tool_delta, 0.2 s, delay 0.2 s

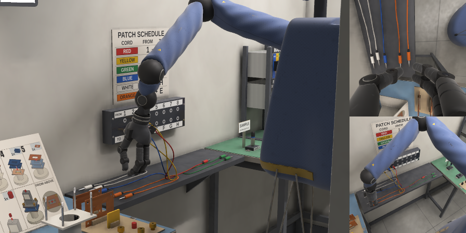R -160 541 1904, -23 97 9, 69 23 -68, 21, tips 0 -22 177, 15 21 178, -15 21 178. Base. Camera 1481, 0 18 98, 100 0 0

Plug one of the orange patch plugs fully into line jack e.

R498503516496508488501t500500500i500500500m500501500 B500500500
